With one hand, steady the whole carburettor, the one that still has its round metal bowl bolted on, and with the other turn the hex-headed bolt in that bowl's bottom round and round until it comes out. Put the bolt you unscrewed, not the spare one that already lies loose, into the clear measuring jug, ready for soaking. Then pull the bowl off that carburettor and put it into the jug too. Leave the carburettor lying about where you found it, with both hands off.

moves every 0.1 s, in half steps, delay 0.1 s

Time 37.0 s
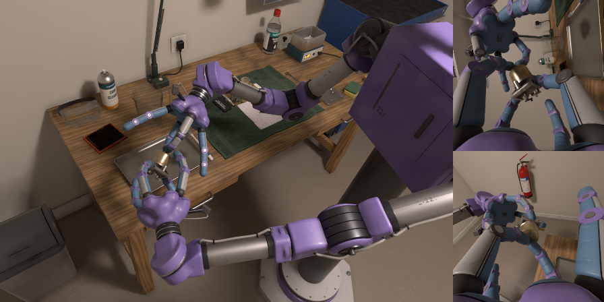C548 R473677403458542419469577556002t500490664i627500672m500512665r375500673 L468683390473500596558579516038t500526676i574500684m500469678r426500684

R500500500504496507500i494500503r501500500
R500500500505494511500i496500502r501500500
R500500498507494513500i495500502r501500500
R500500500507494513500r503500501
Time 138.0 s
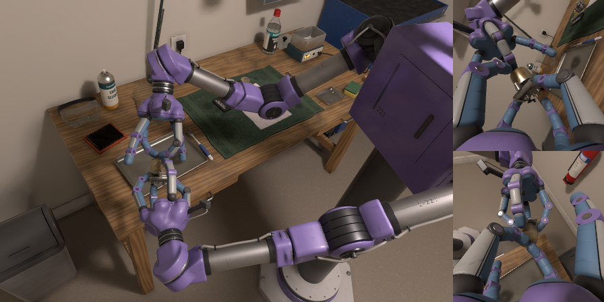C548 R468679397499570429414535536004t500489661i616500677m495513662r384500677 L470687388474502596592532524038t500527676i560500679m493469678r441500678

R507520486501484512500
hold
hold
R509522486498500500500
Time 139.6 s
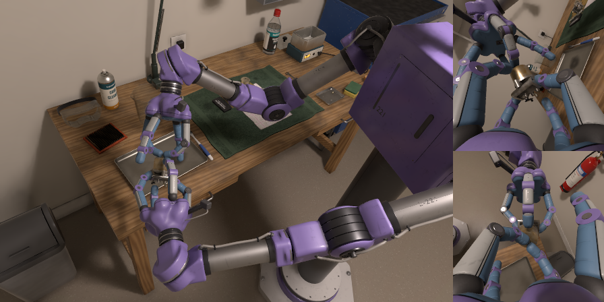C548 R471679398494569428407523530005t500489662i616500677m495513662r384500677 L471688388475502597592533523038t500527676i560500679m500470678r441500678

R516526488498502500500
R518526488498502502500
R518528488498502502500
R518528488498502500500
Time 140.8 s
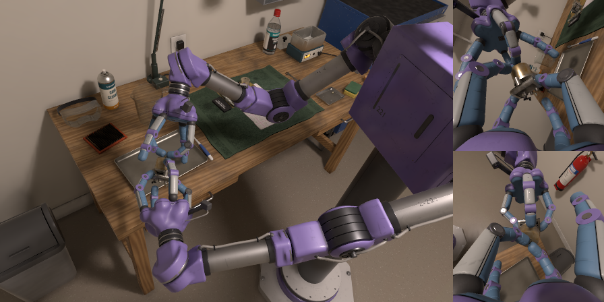C548 R473679399487566426410523537004t500490661i616500677m499514662r384500677 L471688388476502597591534522038t500529676i560500679m505471678r441500678

R509526486499508486500
R509526486499506488500t500521481m500465468r501500500
hold
hold
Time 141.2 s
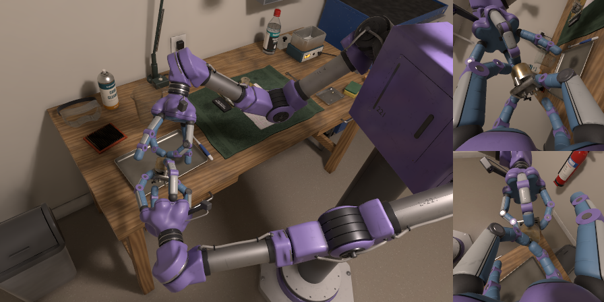C548 R473680399488567427415531542004t500490661i616500677m501514661r385500677 L471688388476502597591534522038t500529676i560500679m505471678r441500678

R509524486499500496500
R509524486499502494500
R507524486498504492500
R507524486500502492500
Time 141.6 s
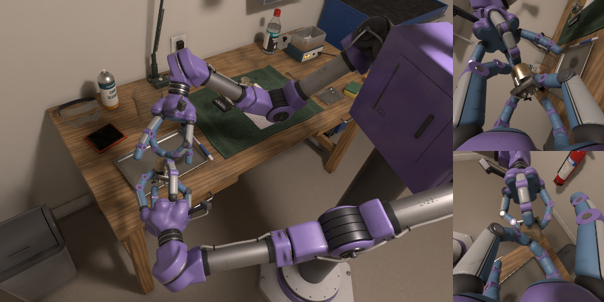C548 R473680399488566426416533544004t500490661i616500677m502514661r385500677 L471688388476502597592534522038t500528676i560500679m504471678r441500678

R509526486501500494500
hold
R509524486
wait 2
R509522484500496502500
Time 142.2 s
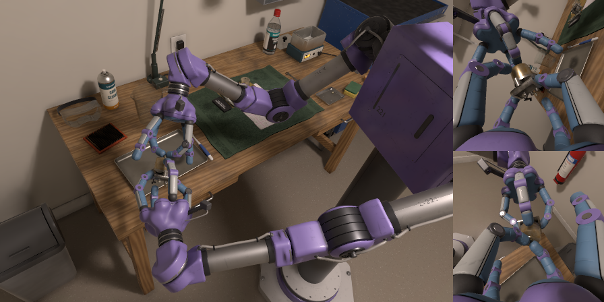C548 R473680399488567427417534545004t500490661i616500677m503514661r385500677 L471688388476502597592534522038t500528676i560500679m503470678r441500678

R509522484501492506500
R509524486502490508500
R507524486499490506500
hold
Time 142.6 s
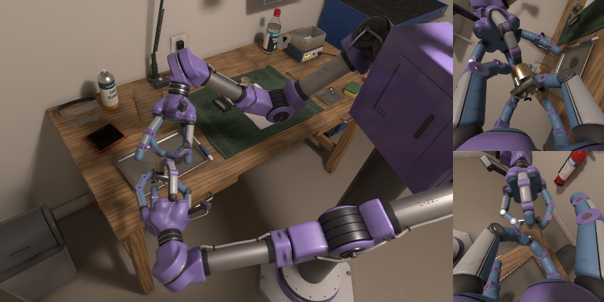C548 R473680399487567427414529542004t500490661i616500677m503514661r385500677 L471688388476502597591534522038t500528676i560500679m504470678r441500678

R509524484500496500500
hold
hold
hold
R509522486500494502500
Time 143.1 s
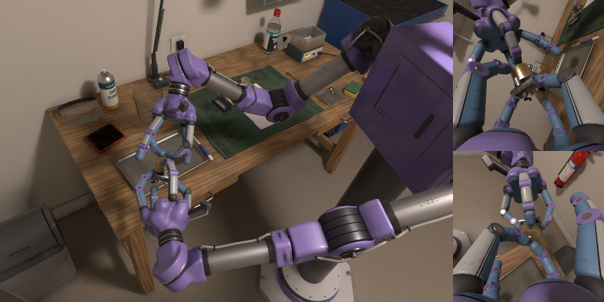C548 R473680399487566426413528540004t500490661i616500677m503514661r385500677 L471688388476502597591534522038t500528676i560500679m504470678r441500678

R509522486501490506500
R507524486501490506500
R507524484501490506500
hold
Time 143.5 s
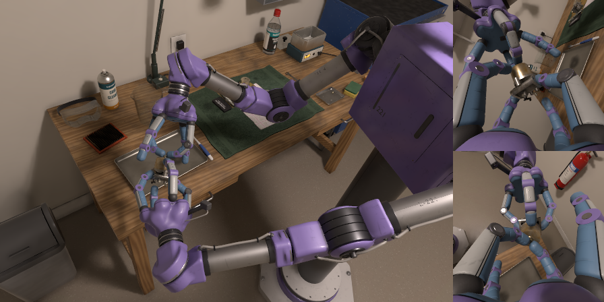C548 R473680399487566426410524537005t500490661i616500677m502514662r385500677 L471688388475502597591534522038t500529676i560500679m504471678r441500678

hold
hold
R509522484500494502500
R509522484501490506500
R509522486502486510500
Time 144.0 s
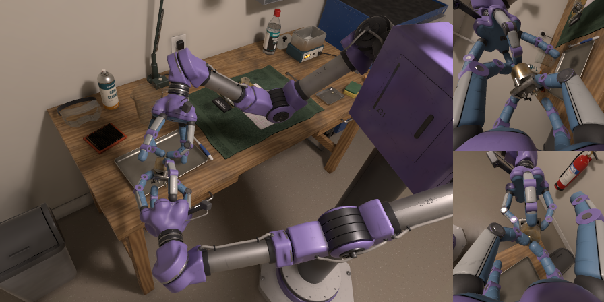C548 R473680399487566426409522535005t500490661i616500677m502514662r385500677 L471688388475502597591534523038t500528676i560500679m504470678r441500678

R509522486503486512500
R509522484503486512500
R509524484502486510500
hold
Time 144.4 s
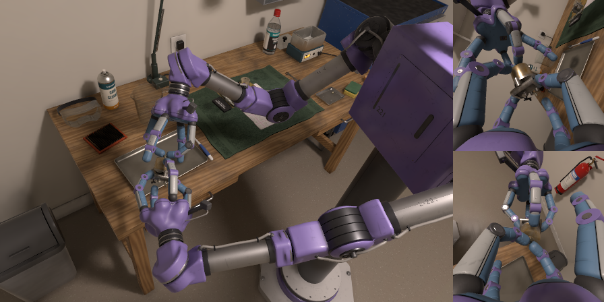C548 R473680399487566426405513529005t500490661i616500677m501515662r385500677 L471688388475502597591534522038t500528676i560500679m504470678r441500678

hold
hold
R506518488502496498500
R502514491
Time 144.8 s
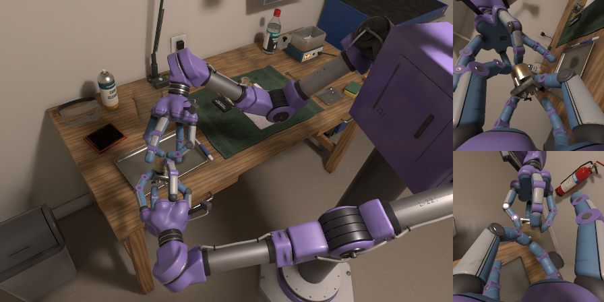C548 R473680399487567426404510526005t500490661i616500677m500515662r385500677 L471688388475502597591534522038t500528676i560500679m504471678r441500678

R499508494
R495502497500496498500
R492496502501496496500
R491494504
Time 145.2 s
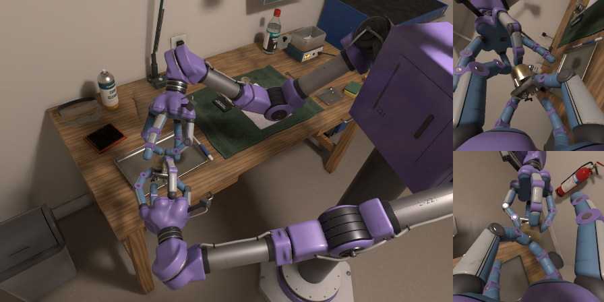C548 R472678400489567426404511525005t500490662i616500677m500514663r385500677 L470686389475501597591533523038t500528676i560500679m501470678r441500678

R491490504m500464466
R491490506500496500500
R493492504t500522478m501465464
R495492503
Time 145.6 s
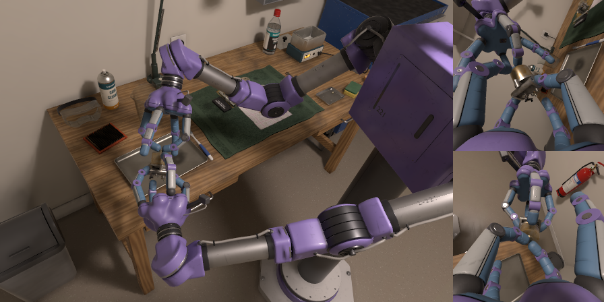C548 R470676402491567427403512523004t500489663i616500677m499513664r385500677 L469684390474500597591532524038t500527676i560500679m500469678r441500678

R496494501500500500500
hold
hold
hold
Rt500513489m501480484
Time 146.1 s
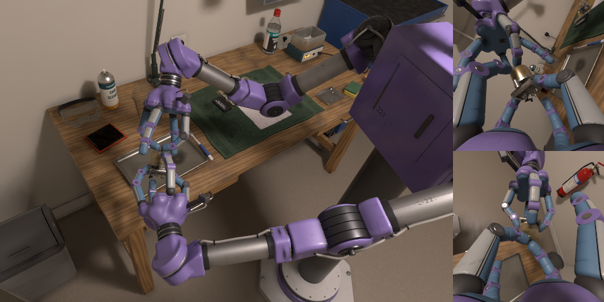C548 R469675402491567427403512523004t500489663i616500677m499512664r385500677 L469684391474500597591532525038t500527676i560500679m500469679r441500678

Rt500500499m500499500
Rt500498500m500502500
Rt500496500m500505500
Rt500494500i509500496m500507500r491500496
Ri517500491m501504500r481500490
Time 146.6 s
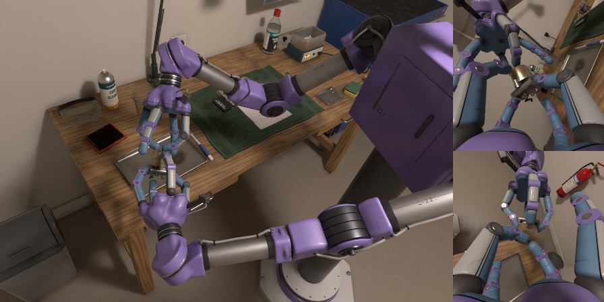C548 R469675402491567427403512523010t500486663i616500677m499515664r385500677 L469684391474500597592532525038t500527676i560500679m500469679r441500678

Ri521500487m501502499r480500489
Ri518500487r484500489
R500500502501504494500t500500499r489500491
R500500502499512486500i508500493r491500492
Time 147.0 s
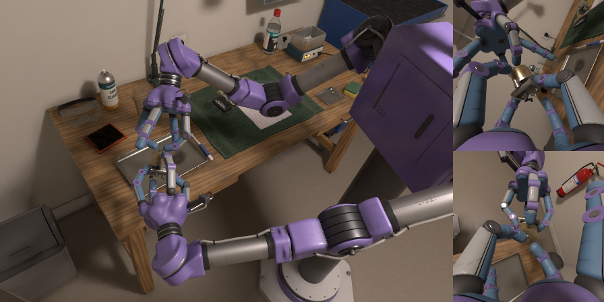C548 R469675402491567427404513523016t500482663i639500663m500518663r362500665 L469684391474500597592532524038t500527676i560500679m500469679r441500678

R500500502497524476500
R502498502496532466500i503500497r496500497
R501498504495534462500
R501498504496530466500
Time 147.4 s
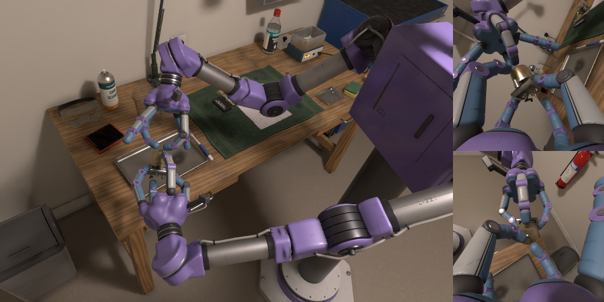C548 R469675402491568427414532540016t500482663i645500658m500518663r354500657 L469684391474500597592532524038t500527676i560500679m500469679r441500678

R500500502498524474500
R500498500498520480500
R500500500499514486500
R500500502498508490500
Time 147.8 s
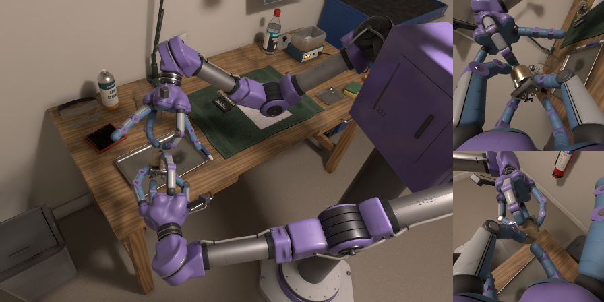C548 R469674403491568427430548553016t500482663i646500657m500518663r354500658 L469684391474500597592532524038t500527676i560500679m500469679r441500678

R500500500499504494500
hold
hold
R502502500496500501500
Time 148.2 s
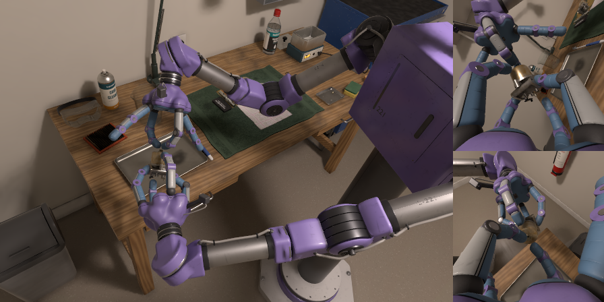C548 R469674403492568427433551554016t500482663i646500657m500518663r354500658 L469684391474500597592532524038t500527676i560500679m500469679r441500678

R502504500494500501500
R502506500
R500504498498500498500
hold
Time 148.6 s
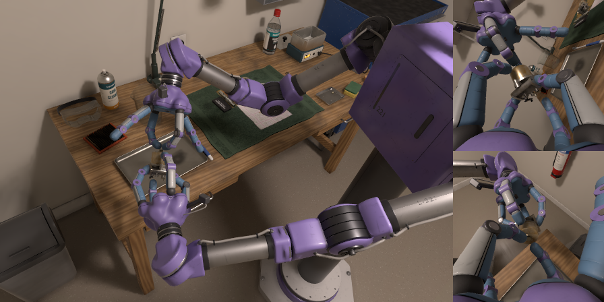C548 R470675403491566425433552553016t500482663i646500657m500518663r354500658 L469684391474500597592532524038t500527676i560500679m500469679r441500678

R500500500
hold
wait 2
Rt500505500m500495500
hold
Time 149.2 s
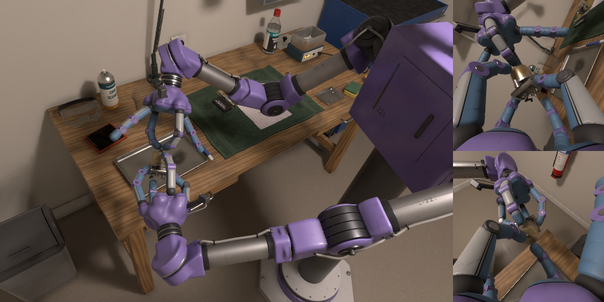C548 R470675403492565425433553553016t500482663i646500657m500518663r354500658 L469684391474500597592532524038t500527676i560500679m500469679r441500678

Rt500505500m500495500
Rt500505500m500495500
Rt500499500m500495500
Rt500499500m500495500
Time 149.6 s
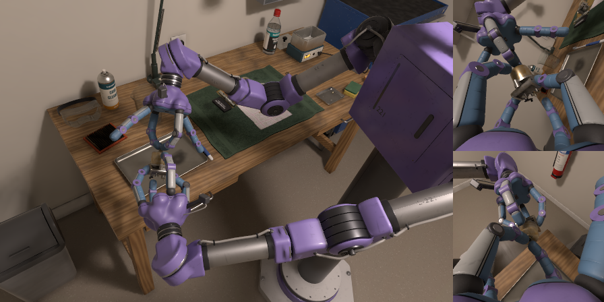C548 R470675403492565425433553553004t500488663i646500657m500512663r354500658 L469684391474500597592532524038t500527676i560500679m500469679r441500678

Rt500502499i500500501m500498498
Rt500506497i497500503m500496496r503500503
Rt500508496i492500506m500494494r508500506
Rt500506496i492500506m500494495r509500508
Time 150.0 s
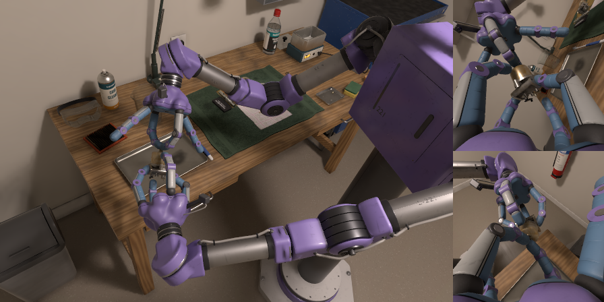C548 R470675403492565425433553553000t500491662i644500659m500507661r356500659 L469684391474500597592532524038t500527676i560500679m500469679r441500678

Ri492500506r508500506
Ri492500506r508500506
Ri492500505r508500506
Ri492500505r508500505
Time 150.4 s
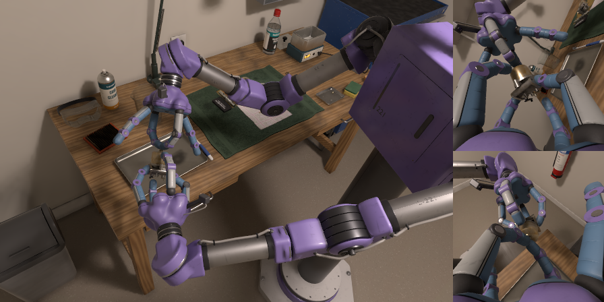C548 R470675403492565425433553553000t500492661i633500667m500507660r367500668 L469684391474500597592532524038t500527676i560500679m500469679r441500678

Rt500501500i492500505m500499500r508500505
Rt500499501i494500504m500501501r501500501
Ri498500502r499500499
Ri502500499r498500498
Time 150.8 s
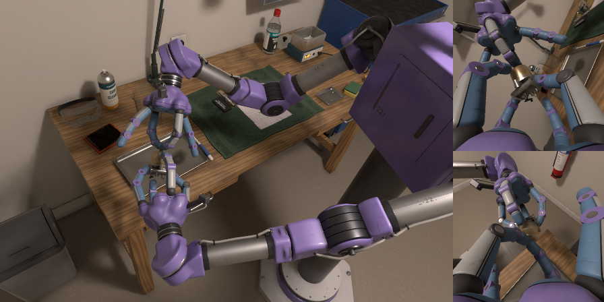C548 R470675403492565425433553553000t500491662i625500673m500508661r372500672 L469684391474500597592532524038t500527676i560500679m500469679r441500678

Rt500499499i507500496m500501500r495500496
Rt500495500i514500490m500505501r487500491
Rt500493501i516500489m500508502r484500488
Rt500494501i514500489r487500490
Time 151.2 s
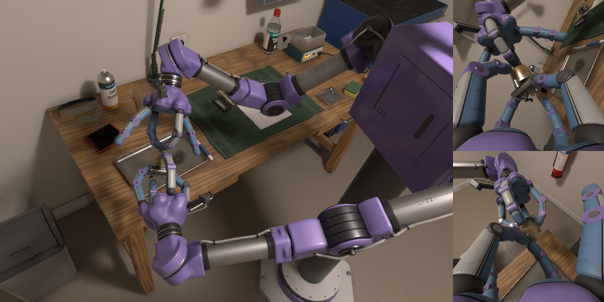C548 R470675403492565425433553553004t500487662i635500666m500511662r364500666 L469684391474500597592532524038t500527676i560500679m500469679r441500678

hold
Rm500502500
Ri505500496
hold
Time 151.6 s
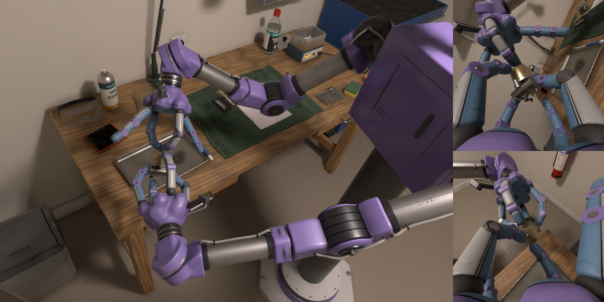C548 R470675403492565425433553553014t500483663i642500661m500516663r354500658 L469684391474500597592532524038t500527676i560500679m500469679r441500678

Ri503500497
hold
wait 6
R500502498
hold
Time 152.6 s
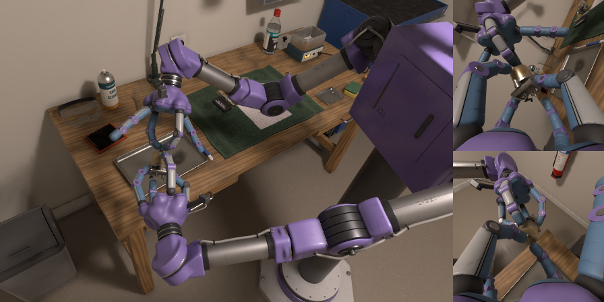C548 R470675403492565425433553553015t500483663i646500657m500517663r354500658 L469684391474500597592532524038t500527676i560500679m500469679r441500678

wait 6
Rt500505500m500495500
hold
Rt500505500m500495500
Rt500505500m500495500
